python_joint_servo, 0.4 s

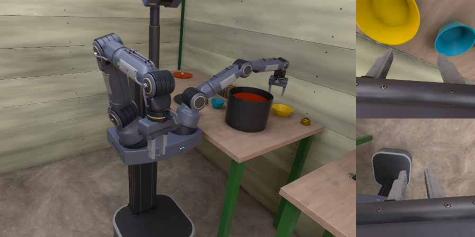R joints -14 20 -11 78 -16 84 -5, 477 -254 248, 0 0 -100, 18 -98 0, 30. L joints 83 44 -1 25 -13 75 -146, 89 882 145, -15 31 -94, -90 -43 0, 75. Torso joints 588. Base. Camera 1030 -564 681, -74 51 -44, 54 84 6
right.servo_j([-0.241, 0.348, -0.193, 1.369, -0.284, 1.458, -0.089])
right.gripper.move(0.030)
left.servo_j([1.443, 0.763, -0.014, 0.436, -0.222, 1.302, -2.556])
left.gripper.move(0.075)
torso.move(0.588)
base.move(0.000, 0.000, 0.000)

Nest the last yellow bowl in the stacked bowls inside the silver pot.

right.servo_j([-0.242, 0.334, -0.193, 1.383, -0.286, 1.456, -0.089])
left.servo_j([1.451, 0.754, -0.012, 0.448, -0.218, 1.297, -2.562])
base.move(0.048, 0.011, -0.009)
